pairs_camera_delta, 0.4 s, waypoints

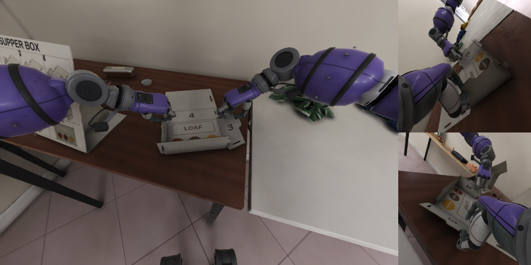R 111 -48 487, -14 65 75, -98 0 -18, 17, tips 16 24 105, 17 70 107, 6 43 74, -10 40 66. L -115 -43 462, 11 33 94, -97 23 3, 0, tips 17 -34 107, 20 -48 105, 6 -45 63, -10 -44 55. Base. Head -5 50. Camera 1175, 0 -64 -77

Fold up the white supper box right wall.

R: position x=-11 y=-4 z=-7 rotation rx=+0.0 ry=-0.1 rz=+0.1 grip=-4 thumb thumb_x=+0 thumb_y=+4 thumb_z=+0 middle middle_x=+0 middle_y=+0 middle_z=+0 ring ring_x=+0 ring_y=-1 ring_z=+0 | L: position x=+0 y=+3 z=+3 rotation rx=-0.2 ry=+0.1 rz=+0.1 thumb thumb_x=+4 thumb_y=-9 thumb_z=-5 index index_x=+2 index_y=+9 index_z=-6 middle middle_x=+0 middle_y=+0 middle_z=+0 ring ring_x=+0 ring_y=+0 ring_z=+0 | base forward=+0 left=+0 turn_left=+0.0
